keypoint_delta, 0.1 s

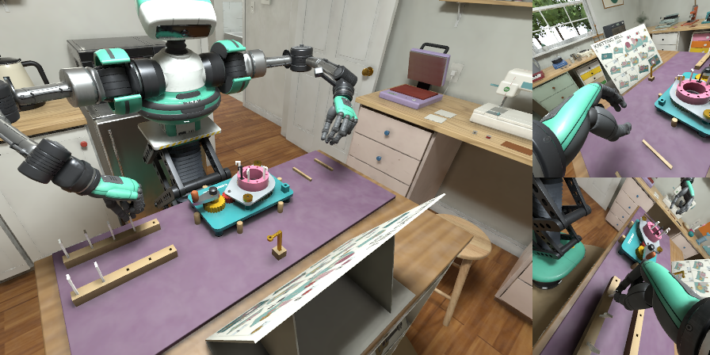R -312 470 496, -1 100 -1, 77 2 63, 0, tips 15 40 125, 16 54 126, 6 43 71, -10 40 63, -21 39 57. L 205 381 772, -37 88 -29, -21 23 95, 31, tips 15 -24 124, 23 -69 125, 6 -70 125, -10 -40 66, -22 -39 60. Base. Camera 558, 2 57 82, 100 -4 0

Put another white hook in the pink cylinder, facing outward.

Rt501510497i502491497m500500498r500500498l500500498 L500500500499501504501499496t500500500m500499500r500500500l500500500 B500500500
